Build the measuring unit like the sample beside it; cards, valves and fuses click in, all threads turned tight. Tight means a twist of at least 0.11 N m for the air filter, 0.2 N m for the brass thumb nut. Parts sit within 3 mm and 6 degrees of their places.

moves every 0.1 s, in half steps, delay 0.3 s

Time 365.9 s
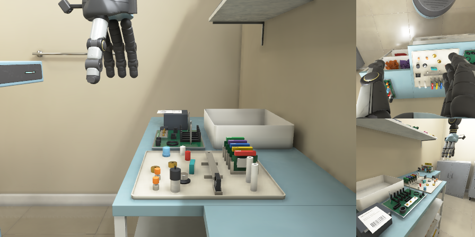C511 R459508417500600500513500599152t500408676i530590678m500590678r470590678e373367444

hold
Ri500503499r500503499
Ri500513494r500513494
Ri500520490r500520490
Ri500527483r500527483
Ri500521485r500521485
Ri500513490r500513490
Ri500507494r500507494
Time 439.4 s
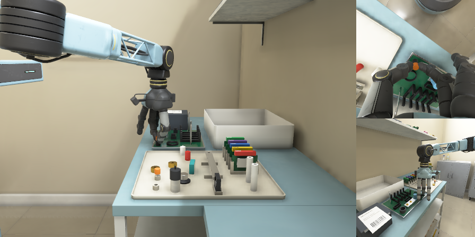C511 R481570508498600505451494587008t500483674i530596676m500514677r470595676e426485405

R500498500t500515494m500476489
R500500500500496500500t500501500m500499500
Rt500499500m500501500
hold
Rt500500499
Rt500499499m500500499
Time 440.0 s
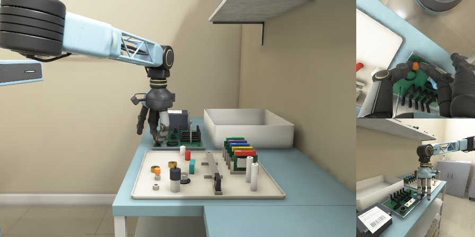C511 R481570508498600505449494586012t500481675i530595677m500517678r470595676e426485405

R500500500500502500500t500495500i500502499m500504500r500502499
R500498500500504500500t500490500i500516491m500510500r500515492
R500492500t500491501i500521488r500519489
R500484500t500495501i500521486r500521486e500496500
R500474500i500513491m500502501r500515489e500494500
R500466498i500505496r500510492
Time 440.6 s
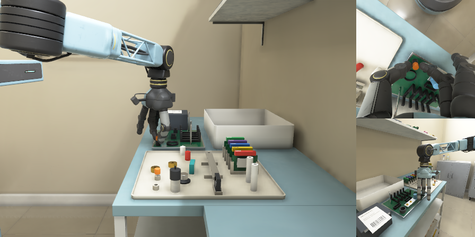C511 R481569508498600505451494587025t500474675i530604672m500523677r470604672e426485405

R503462487i500505496r500506495
R508462473500498500500i500505496
R515468449498496500500
R520474428498492500500e468486466
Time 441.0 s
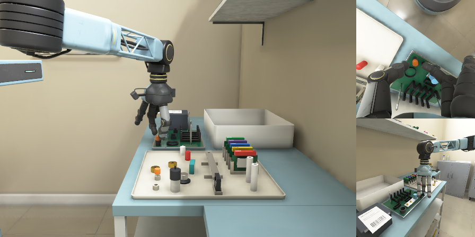C511 R481564508498600505451494587033t500471676i530620661m500527678r470621660e425483404

R525482410500490500500e460490458
R527488402500490500500e456490459
R530492397498490500500e459492462
R530496397498490498500e461492466
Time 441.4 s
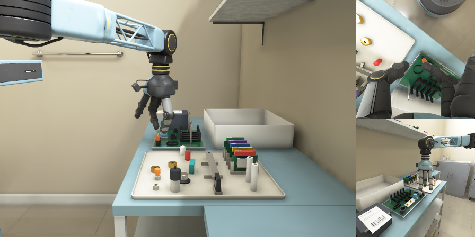C511 R483557498498600504448495585032t500471676i530624658m500527678r470624657e421478399

R530504397498490498500e462496468
R530504397498492498500e465496471
R530508399498492498500e470500476
R528512399498490498500e472504478
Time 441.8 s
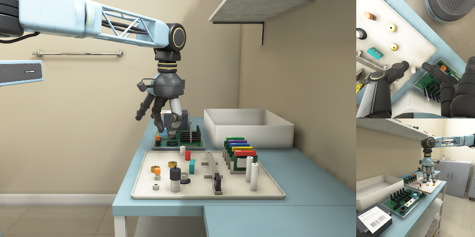C511 R489556476497600504441495581032t500471676i530624657m500527678r470624657e411477391

R527514403498490498500
R525516412498492498500
R521520423498492498500
R518526436498494498500e490518494
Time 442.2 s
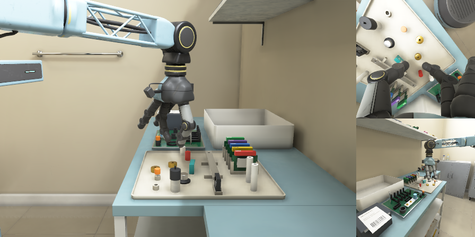C511 R496557453498600503436496576032t500471676i530624657m500527678r470624657e404477385

R514528454498496498500
R510528471
R503518487
hold
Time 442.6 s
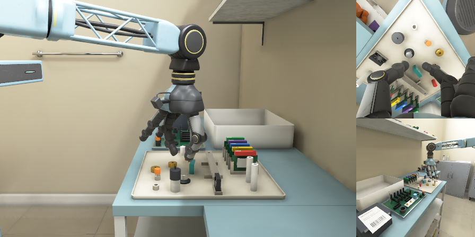C511 R501562435498600502431497572032t500471676i530624657m500527678r470624657e400480382

hold
R500500500
hold
hold
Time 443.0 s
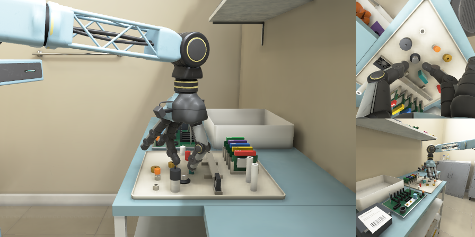C511 R502565432498600502431498572032t500471676i530624657m500527678r470624657e400481382

hold
R500520500
R500540500500498500500
R500540502
R500526502
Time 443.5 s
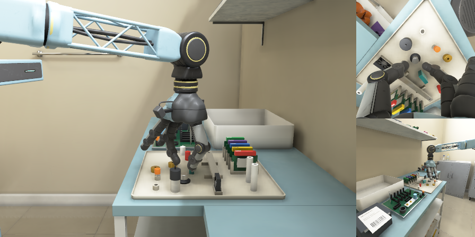C511 R502567432498600501431498572032t500471676i530624657m500527678r470624657e400482382

R498512500
hold
hold
hold
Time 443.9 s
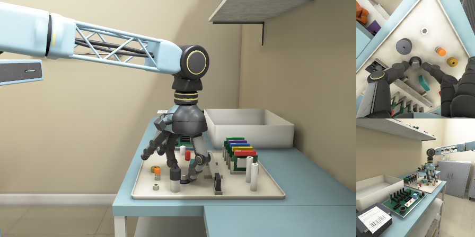C511 R502573432498600501430498571032t500471676i530624657m500527678r470624657e400485383

Rt500503500m500496500
Rt500505500m500494500
Rm500494500
Rt500505500m500494500
Rt500505500m500494500
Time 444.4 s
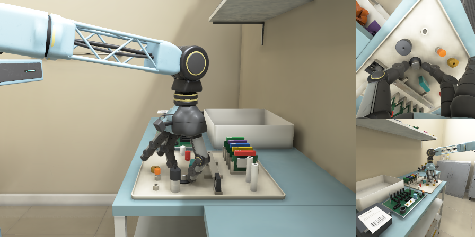C511 R502573432498600501430498571029t500472676i530624657m500525678r470624657e400485383

Rt500505500m500494499
Rt500502499
Rt500506498i500497503m500489496r500496504
Rt500510496i500493506m500483493r500493506
Rt500511496i500493506m500482492r500493506
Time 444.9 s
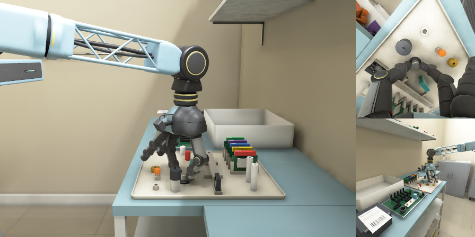C511 R502573432498600501430498571018t500478676i530624657m500519679r470624657e400485383

R501490504t500512496i500492506m500482493r500492506
R499474506i500492506m500482493r500492506e498492498
R497460521500498500500i500492506r500492506e507486503
R495458542500496500500i500492505r500492505e512480506
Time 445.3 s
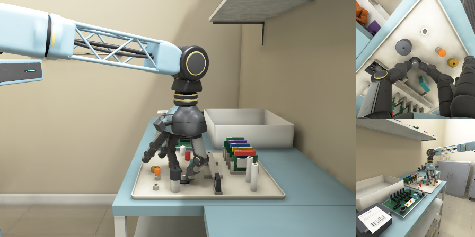C511 R502573432498600501430498571016t500478676i530618663m500517678r470618663e400485383

R493462567500494500500i500493505r500493505e522482514
R493466584500492500500e529484520
R489474595500490500500i500496502r500496502e536486524
R488482599500490500500i500501499r500502499e537490526
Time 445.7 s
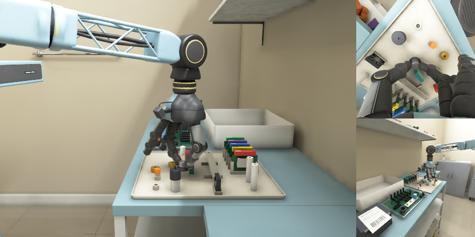C511 R501564441499600501428498569016t500478676i530607671m500517678r470607671e402481384

R489484603500490502500i500502499r500502498e545494535
R489484603500490502500i500498501r500499500e545494537
R489494605500490500500i500498501r500498501e546498539
R489498605500490500500i500499500r500495503e549502544
